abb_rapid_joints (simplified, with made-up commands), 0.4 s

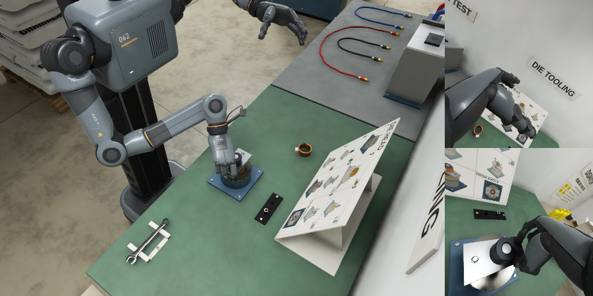R joints 19 11 -53 106 -17 -110 92, 478 -42 93, 1 1 -100, 75 -66 0, 0, tips 16 35 108, 25 59 109, 6 43 69, -13 40 61. L joints 169 20 145 144 -55 -70 -61, 467 229 445, 61 -75 -27, -78 -62 -3, 96, tips 17 13 122, 29 -106 123, 6 -107 125, -18 -107 121. Torso joints 727. Base. Camera 871 -519 918, -43 49 -76, 78 63 -3
T_ROB_R: MoveAbsJ [18.8,11.4,-53.0,105.6,-16.5,-110.3,91.8], v10, fine, tool0;
T_ROB_R: g_MoveTo 0.3;
T_ROB_R: Set_thumb [15.8,34.5,107.5];
T_ROB_R: Set_index [25.1,59.2,108.5];
T_ROB_R: Set_middle [5.6,43.4,69.4];
T_ROB_R: Set_ring [-13.2,40.1,61.3];
T_ROB_L: MoveAbsJ [169.2,20.4,145.3,143.8,-54.9,-70.3,-61.3], v10, fine, tool0;
T_ROB_L: g_MoveTo 96.0;
T_ROB_L: Set_thumb [16.9,12.7,122.0];
T_ROB_L: Set_index [29.1,-106.0,123.5];
T_ROB_L: Set_middle [5.6,-106.9,124.6];
T_ROB_L: Set_ring [-18.0,-107.0,121.0];
Set_torso [726.7];
Set_base [0.0,0.0,0.0];

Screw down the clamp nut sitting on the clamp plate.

T_ROB_R: MoveAbsJ [18.4,30.2,-54.4,119.0,-1.3,-85.1,64.0], v200, fine, tool0;
T_ROB_R: g_MoveTo 4.1;
T_ROB_R: Set_thumb [16.7,32.3,107.5];
T_ROB_R: Set_index [25.0,61.1,108.5];
T_ROB_R: Set_middle [5.6,43.4,69.6];
T_ROB_R: Set_ring [-13.2,40.1,61.9];
T_ROB_L: MoveAbsJ [168.9,20.6,145.1,143.5,-55.2,-70.5,-61.1], v10, fine, tool0;
Set_base [0.1,0.0,0.0];
